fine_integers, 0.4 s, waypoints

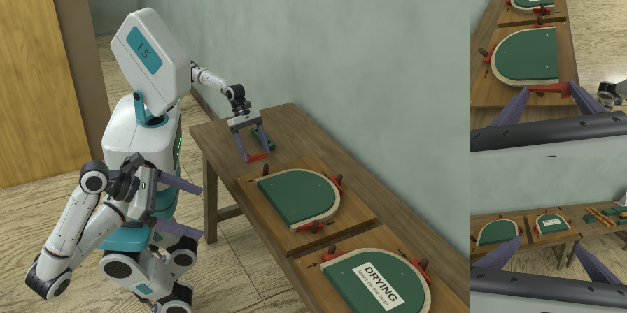R 242 -387 403, 86 11 -50, 8 -99 -8, 128. L 425 183 139, 35 -54 -76, -84 -54 -1, 92. Base. Camera 320 -1116 1157, 1 78 -62, 100 1 3
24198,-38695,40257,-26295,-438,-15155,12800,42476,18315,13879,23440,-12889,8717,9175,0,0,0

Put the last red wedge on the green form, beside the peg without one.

24193,-38690,40260,-26293,-440,-15158,12800,38855,14524,12026,21359,-15145,7974,8178,-1,-3,-1
